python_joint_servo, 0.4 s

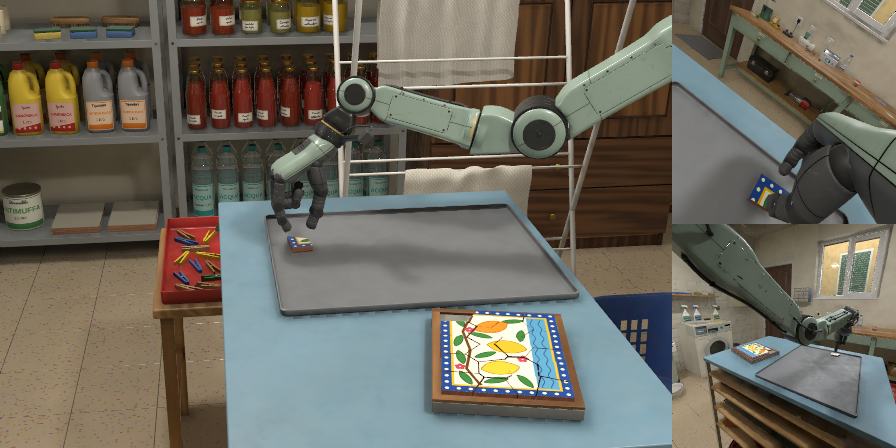R joints -12 46 56 21 -71 -26, 797 248 57, -6 7 -100, 78 63 0, 15, tips 19 32 148, 20 80 150, 8 52 89, -14 48 80. Torso joints 635. Base. Camera 53 1732 758, 38 -84 -39, -91 -41 1
arm.servo_j([-0.212, 0.808, 0.983, 0.367, -1.245, -0.461])
arm.gripper.move(0.015)
arm.move_thumb(0.019, 0.032, 0.148)
arm.move_index(0.020, 0.080, 0.150)
arm.move_middle(0.008, 0.052, 0.089)
arm.move_ring(-0.014, 0.048, 0.080)
torso.move(0.635)
base.move(0.000, 0.000, 0.000)

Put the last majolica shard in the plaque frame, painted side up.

arm.servo_j([-0.215, 0.793, 0.954, 0.362, -1.194, -0.473])
arm.move_thumb(0.019, 0.032, 0.149)
arm.move_middle(0.008, 0.052, 0.090)
